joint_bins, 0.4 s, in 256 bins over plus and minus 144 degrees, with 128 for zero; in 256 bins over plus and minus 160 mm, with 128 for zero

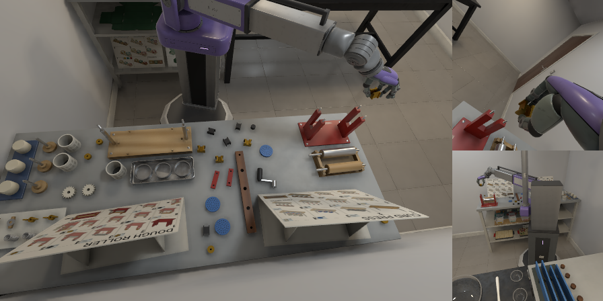R joints -61 99 244 32 -55 -52, 374 792 1140, 10 29 -95, -22 94 26, 19, tips 14 29 121, 21 62 123, 4 65 122, -13 83 120, -28 85 106. Torso joints 696. Base. Camera 983 302 1705, -44 -1 -90, -16 98 7

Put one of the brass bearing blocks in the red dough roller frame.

128 128 126 128 128 128 11 128 128 128 128 128 128 128 128 128 128 128 128 128 128 128 128 121 152 128
